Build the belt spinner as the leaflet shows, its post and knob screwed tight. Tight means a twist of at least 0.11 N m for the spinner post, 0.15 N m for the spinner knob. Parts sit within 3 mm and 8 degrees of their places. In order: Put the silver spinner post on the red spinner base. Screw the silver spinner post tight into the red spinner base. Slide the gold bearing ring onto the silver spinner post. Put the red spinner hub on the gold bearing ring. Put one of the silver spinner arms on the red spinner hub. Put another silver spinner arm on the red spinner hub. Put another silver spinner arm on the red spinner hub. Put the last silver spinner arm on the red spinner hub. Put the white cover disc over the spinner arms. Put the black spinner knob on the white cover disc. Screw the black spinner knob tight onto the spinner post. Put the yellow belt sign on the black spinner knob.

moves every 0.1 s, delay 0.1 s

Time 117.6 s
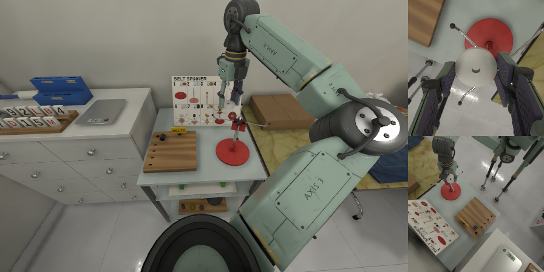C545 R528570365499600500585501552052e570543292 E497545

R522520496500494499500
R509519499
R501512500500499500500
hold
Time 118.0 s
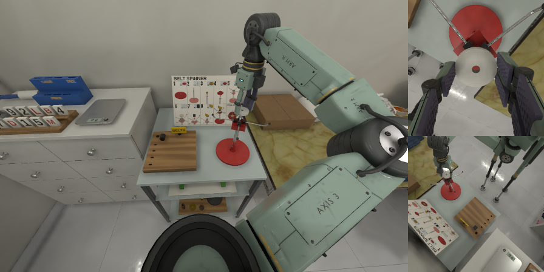C546 R540577363500600500580500560052e575547286 E497545

hold
R500500500
R500501500
R500506500e501499498
R500512500e501497496
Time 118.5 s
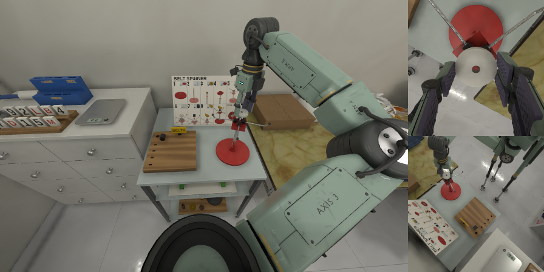C545 R540578363500600500579500561052e575548286 E497545

R500515500e501495494
R500515500e502498495
R500512500
R500510500
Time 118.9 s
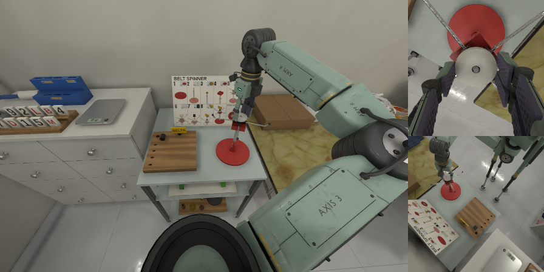C545 R540585363500600500579500561052e576547284 E497545

R500505500
hold
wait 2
R500501500
R500503500
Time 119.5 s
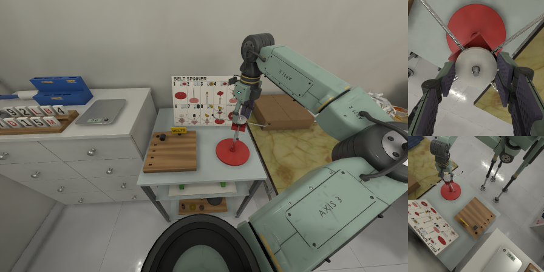C545 R540587363500600500579500561052e577548284 E497545

hold
R500502500500500500511
hold
R500501500
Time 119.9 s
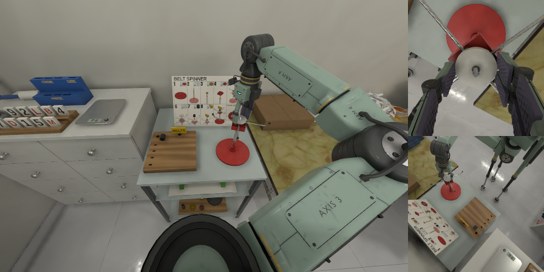C545 R540587363500600500579500561052e577548284 E497545

hold
hold
hold
R500489500
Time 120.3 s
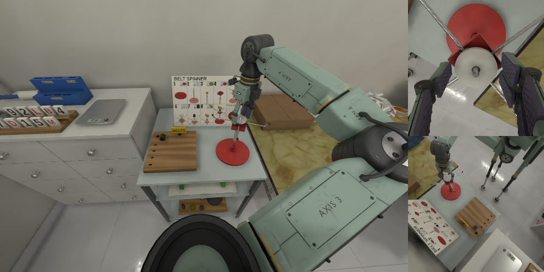C545 R540587363500600500579500561063e577548284 E497545

R498478500500499500500
R489473502500495500500
R476477504500490500500
R459488507500481500500
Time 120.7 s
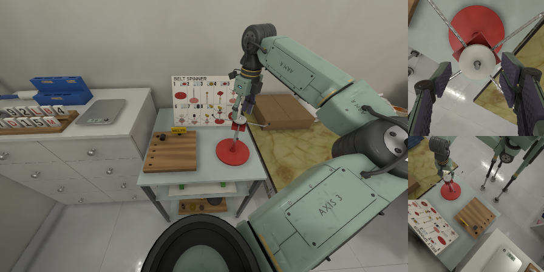C545 R538580364500600500578500563063e575545285 E497545

R445498510500473499483
R436507511500464499500
R435513511500458500500
R438517510500454501500
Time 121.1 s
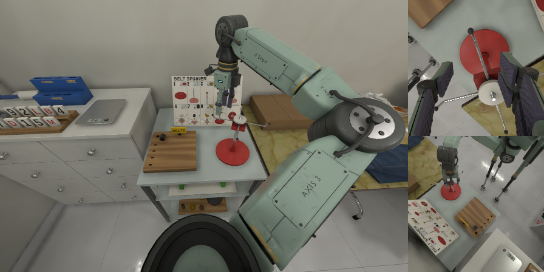C545 R517578367501600500549500587056e567544297 E497545

R439519510500451501500
R441521510500450500500
R441523510500448500500e467506529
R444524510501450501500e467504525
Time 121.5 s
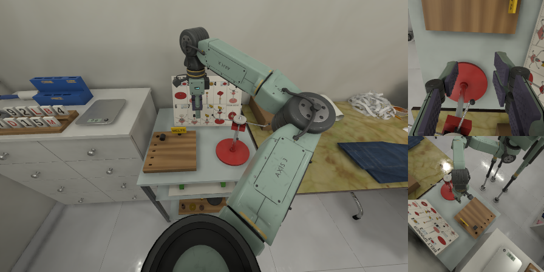C545 R491586371500600500482500598046e554550313 E497545

R443526510501449501500
R443531510500450501500
R444535510500451500500
R447539509501455501500
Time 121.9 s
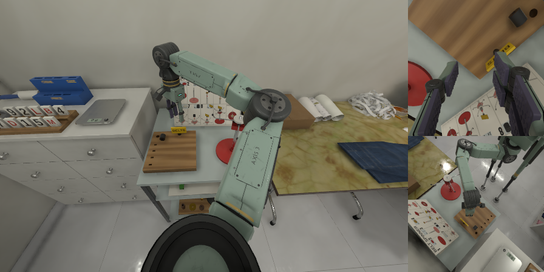C545 R468597375500600499421501562046e539554324 E497545

R450543508501460501500
R461546507501470501500
R471546506501477500500
R486537504501487500500
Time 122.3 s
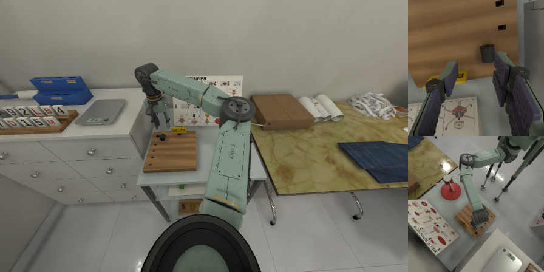C545 R447614378500600499400500509046e524565332 E497545

R495527501
R500514500501499501500
hold
hold
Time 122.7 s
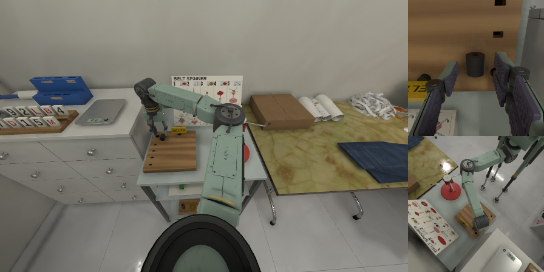C545 R443626379500600500400500497046e521571334 E497545

hold
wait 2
R501500500
hold
hold
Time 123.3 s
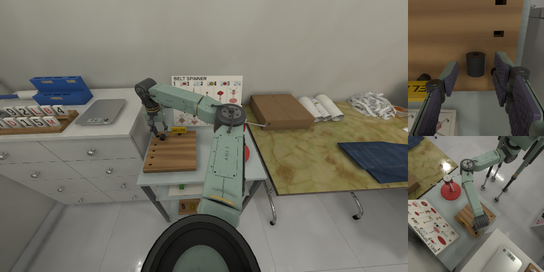C545 R443626379500600501400500497046e521571334 E497545

hold
R500506500
R500512501500501500500
R500516501
R500515500
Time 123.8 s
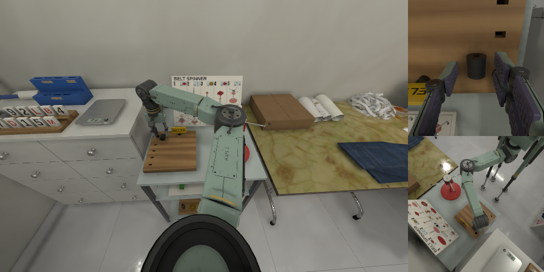C545 R444628380500600500400500498046e522572334 E497545

R500514499
R500512500
R500507500
hold
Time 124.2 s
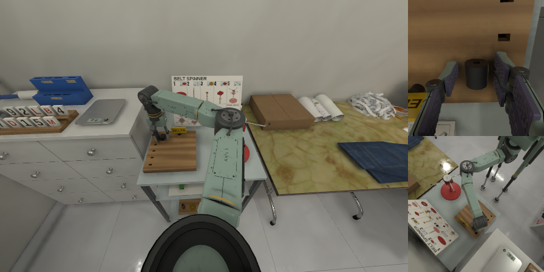C545 R444634380500600500400500498046e522575334 E497545

hold
R500500500500500500460
R500500500500500500460
R500500500500500500460
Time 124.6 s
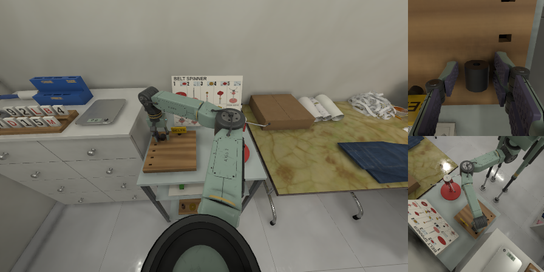C545 R444635379500600501400500498045e522575334 E497545

R500500500500500500461
hold
hold
hold
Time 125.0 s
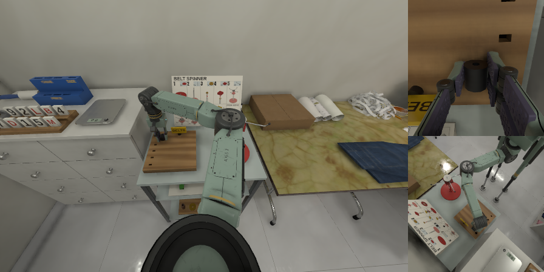C545 R444635379500600501400500498027e522575334 E497545

hold
hold
hold
R500489500
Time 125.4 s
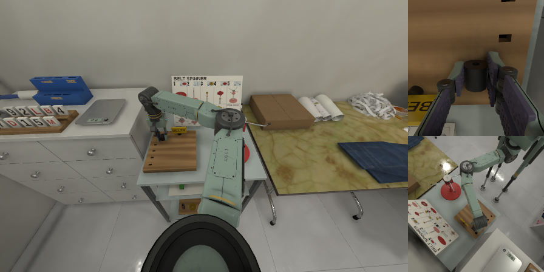C545 R444635379500600501400500498027e522575334 E497545

R500478500
R500465500500501500500
R502458499500502500500
R507452494500506500500
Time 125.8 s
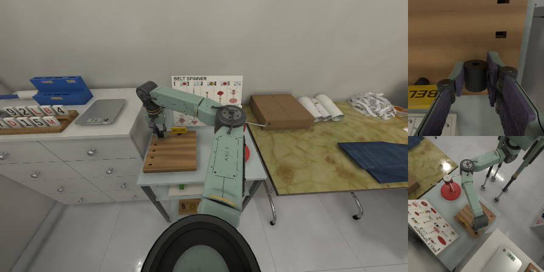C545 R444627379500600501400500498027e522571334 E497545

R514452489499512500500
R521453483499519500500
R525454479498524500500
R528456476498526500500
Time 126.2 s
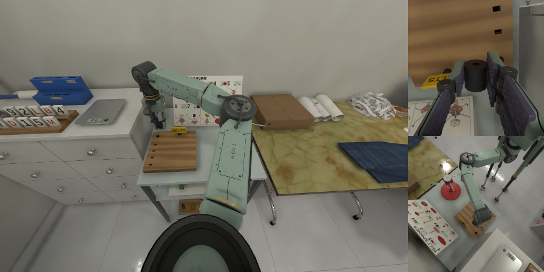C545 R449607375499600501401499515027e527560331 E497545

R529456475498527500500
R531457476496528501500
R533459478494529503500
R537463480492530505500
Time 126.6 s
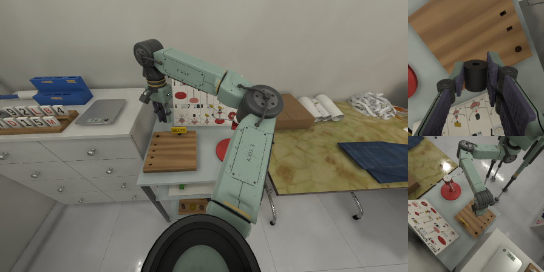C545 R461589365498600499414499550027e538550323 E497545

R540467483491531508500
R540473487490530511500
R541477490490529514500
R541481493490528516500
